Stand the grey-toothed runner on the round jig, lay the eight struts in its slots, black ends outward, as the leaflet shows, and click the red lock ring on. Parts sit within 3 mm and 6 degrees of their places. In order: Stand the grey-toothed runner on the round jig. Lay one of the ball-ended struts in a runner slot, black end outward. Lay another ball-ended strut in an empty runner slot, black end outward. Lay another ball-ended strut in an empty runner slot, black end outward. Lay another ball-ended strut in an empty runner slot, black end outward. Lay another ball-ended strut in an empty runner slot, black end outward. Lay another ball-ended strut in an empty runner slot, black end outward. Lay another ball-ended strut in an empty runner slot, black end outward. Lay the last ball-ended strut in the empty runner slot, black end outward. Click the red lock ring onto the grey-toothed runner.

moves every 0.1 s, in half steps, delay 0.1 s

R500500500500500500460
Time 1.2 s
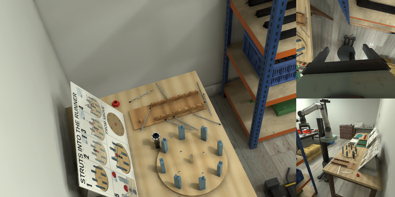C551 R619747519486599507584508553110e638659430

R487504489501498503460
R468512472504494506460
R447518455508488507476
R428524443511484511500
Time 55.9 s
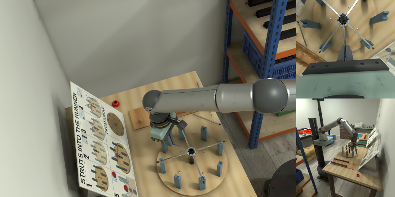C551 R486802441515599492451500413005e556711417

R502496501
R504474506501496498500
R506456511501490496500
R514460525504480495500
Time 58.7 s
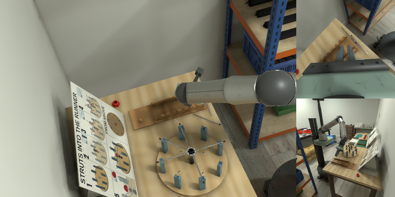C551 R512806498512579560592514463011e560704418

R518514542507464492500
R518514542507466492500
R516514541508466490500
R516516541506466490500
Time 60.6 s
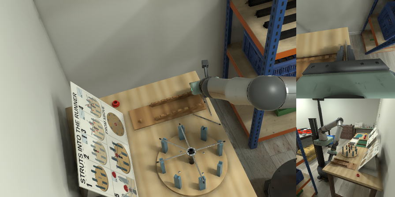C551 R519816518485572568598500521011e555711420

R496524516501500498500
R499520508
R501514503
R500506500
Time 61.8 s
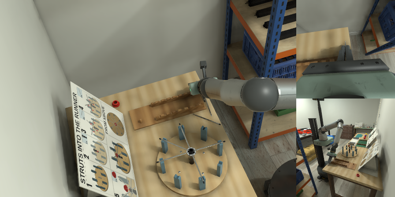C551 R518819522486572568598500521003e552715423

R495426447500486500500
R494436424500480500500
R492452411500478500500
R491468404502476501500
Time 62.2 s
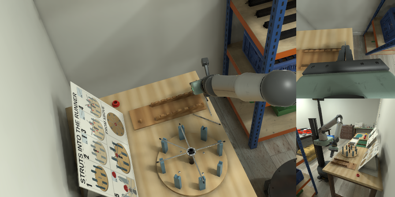C551 R517804508477572566595500532003e562700415

R491476399500474500500
R491480399500474500500
R491484399500474500500
R490486395500474500500
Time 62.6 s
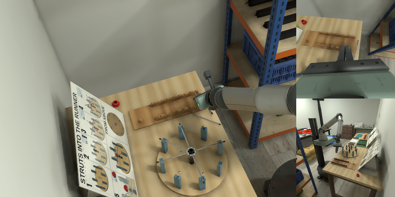C551 R515798486465572560586500550003e575695400

R492486396500474500500
R492486396500474500500
R490486395500474500500
R492488396500474500500
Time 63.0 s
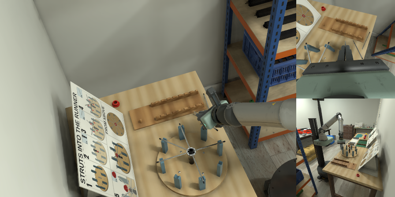C551 R514795462453572552574500567003e589692389

R492490396500472500500
R492492396500472500500
R492494400498474499500
R494502413498478499500
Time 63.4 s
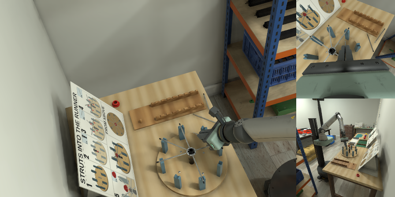C551 R512793439444572541559500581003e601690382

R494510433500484500500
R497516460500490500500
R498518484
R500512496
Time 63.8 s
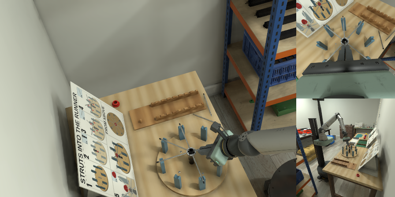C551 R512795426440572535550500587003e607691378

R501506498
R500502500
hold
hold
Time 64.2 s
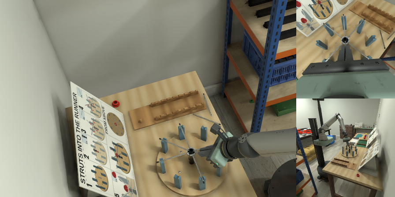C551 R512797426440572535550500587003e606692377

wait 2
R498510499500498500500
R497520501
R497518501
R500512500
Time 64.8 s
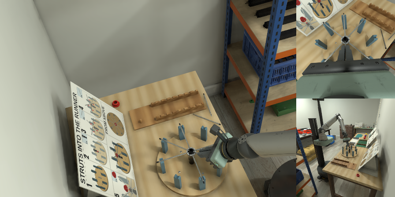C551 R511799426440572534549500587003e605695375

hold
hold
R500502500500500500515
R500502500500500500508
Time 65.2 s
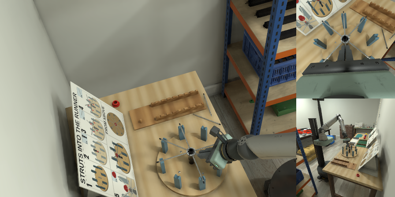C551 R511800426440572534549500587003e605696374

hold
hold
R501496503500502500500
R505482515500506500500
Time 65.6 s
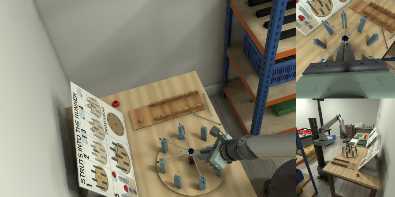C551 R511801426440572534549500587011e605696374

R508468533498514499500
R515474560497524497500
R520488579495532496500
R522496586495536496500
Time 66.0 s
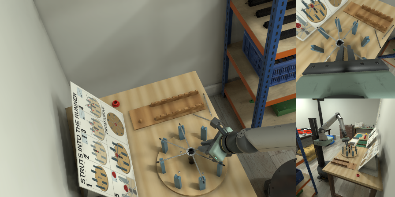C551 R513796434444573540558501581011e603690380

R524498587495538496500e466486538
R525500588495538496500e466490538
R524502585495536496500e463488545
R524500587495536496500e461488549
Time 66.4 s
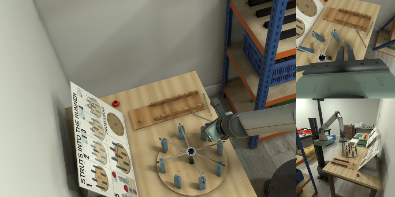C551 R518795453459576550579501562011e596686389

R524500585495536496500e460490551
R525502583495536496500e460492553
R523510582497536497500e456500551
R522538574496532499500e444522542
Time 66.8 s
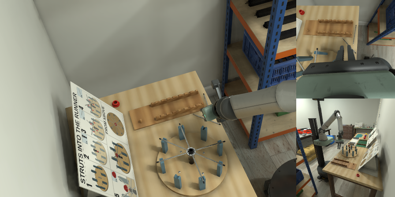C551 R523795472477579556593501537011e587684401

R518564559496526499500e434544530
R510572534499516497500
R505568515
R503548503
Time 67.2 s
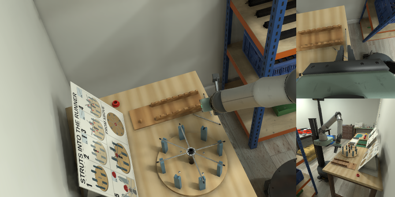C551 R527807485489581558598500518011e573692407

R500528500
R500514500
R498508499
hold
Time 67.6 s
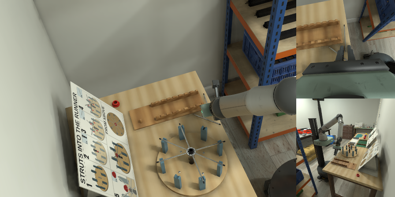C551 R527815486490581558598500518011e569698406

R500500500
hold
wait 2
R498512510
R496524520497502501500
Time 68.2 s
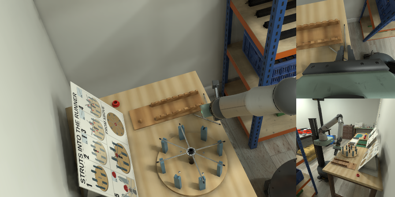C551 R527815486489581558598500518011e569698406

R496528522
R497524518
R499520508
R499514502
